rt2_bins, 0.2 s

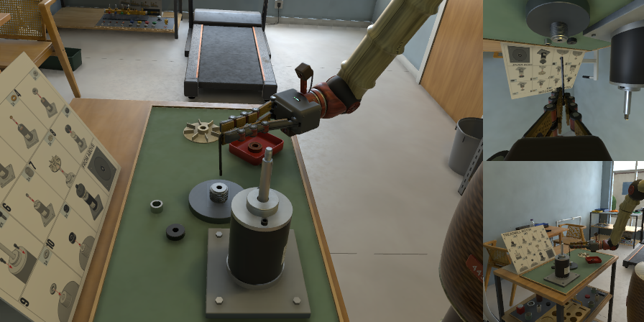R 593 -281 171, 96 28 -6, -29 96 0, 3. Base. Camera 790 340 568, -27 -77 -57, -95 29 6

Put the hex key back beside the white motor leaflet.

0 140 138 132 118 163 127 255 128 128 128
